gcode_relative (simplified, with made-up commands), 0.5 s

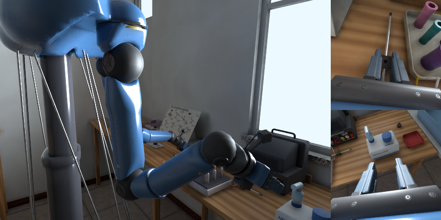R 428 -438 284, 82 7 -57, 9 -100 0, 40. L 653 442 27, 80 17 -58, 21 -98 0, 21. Base. Camera -20 -829 578, 34 92 -18, 94 -35 1

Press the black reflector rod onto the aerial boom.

T2 G91 G1 X-1.3 Y2.8 Z59.0 A-0.5 B0.6 C-2.2 S0.2
